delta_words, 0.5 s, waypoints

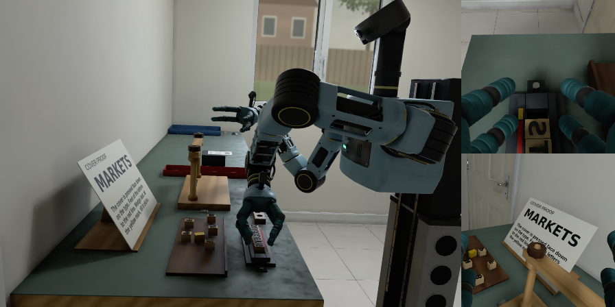R 1 120 1214, -64 7 -76, -76 -19 62, 112, tips 19 -66 131, 19 66 131, -19 66 131, -19 -66 131. L 86 344 767, 0 61 -79, -100 -1 0, 37, tips 19 26 131, 19 -27 131, -19 -26 131, -19 27 131. Base. Camera 403, 1 19 98, 100 -5 0

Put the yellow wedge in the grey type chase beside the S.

R right 0 tipaway 0 L left 43 up 91 near 2 cw 19 close 11t500494499i500509498m500508498r500492498 B500500500
